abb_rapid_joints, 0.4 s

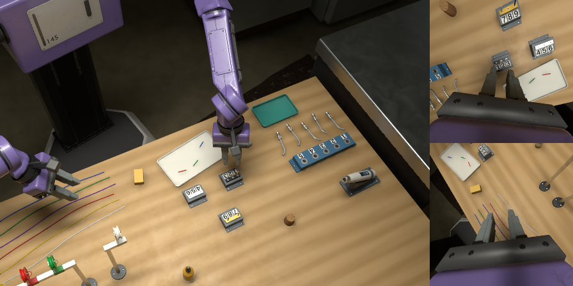R joints 148 63 20 117 112 40 -38, 506 -241 142, 34 46 -82, 80 -60 0, 30. L joints 115 12 35 64 118 61 -30, 668 155 101, 21 -5 -98, -68 -73 -11, 24. Torso joints 736. Camera 1080 -311 1199, -37 36 -86, 63 78 5
T_ROB_R: MoveAbsJ [148.0,62.8,20.0,117.5,111.6,39.9,-38.3], vmax, fine, tool0;
T_ROB_R: g_MoveTo 30.5;
T_ROB_L: MoveAbsJ [115.0,12.3,35.5,64.2,117.6,60.7,-30.0], vmax, fine, tool0;
T_ROB_L: g_MoveTo 23.7;
Set_torso [736.1];

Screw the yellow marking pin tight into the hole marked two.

T_ROB_R: MoveAbsJ [148.0,62.8,20.0,117.5,111.5,39.8,-38.2], vmax, fine, tool0;
T_ROB_L: MoveAbsJ [129.0,17.9,29.0,91.4,106.2,36.3,-16.1], vmax, fine, tool0;
T_ROB_L: g_MoveTo 27.7;
